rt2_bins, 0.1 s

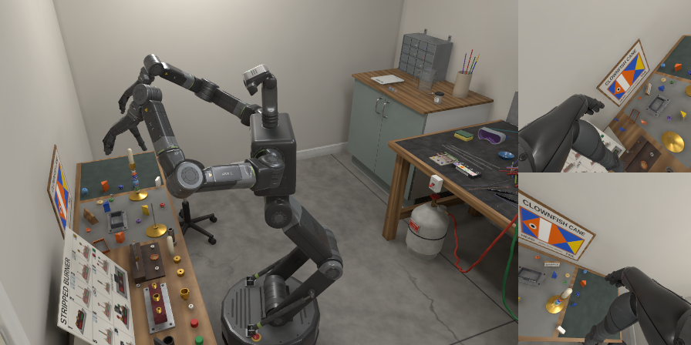R 580 -234 1272, 0 0 -100, 100 0 0, 96, tips 15 -12 123, 21 106 124, 4 106 125, -13 107 122, -28 104 102. L 511 195 1302, 0 0 -100, -100 0 0, 96, tips 15 12 123, 21 -106 124, 4 -106 125, -13 -107 122, -28 -104 102. Base. Camera 92 1466 1943, -3 -86 -51, -100 4 -1

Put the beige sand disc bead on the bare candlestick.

0 128 127 128 128 128 128 0 128 128 128 128 128 128 128 128 128 128 128 128 128 128 128 128 127 128 128 128 128 0 128 128 128 128 128 128 128 128 128 128 128 128 128 128 128 146 111 129
